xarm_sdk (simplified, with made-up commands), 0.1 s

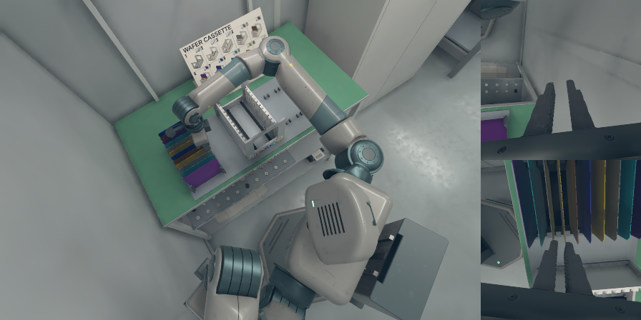R 584 -83 1048, 1 -1 -100, 78 -62 1, 12. L 248 287 1303, 24 37 -90, 6 92 39, 20. Base. Camera 147 148 1948, 29 -25 -92, -83 -54 -12
right.set_servo_cartesian([583.6, -83.1, 1048.4, 179.3, -0.1, 51.5])
right.set_gripper_position(78)
left.set_servo_cartesian([248.0, 287.3, 1303.5, 156.4, 11.7, 171.4])
left.set_gripper_position(133)
base.move(0.0, 0.0, 0.0)

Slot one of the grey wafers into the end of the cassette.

right.set_servo_cartesian([594.0, -42.8, 1048.7, 179.6, -0.1, 61.8])
left.set_servo_cartesian([248.0, 287.5, 1303.5, 156.5, 11.8, 171.4])
base.move(0.1, 0.1, 0.0)
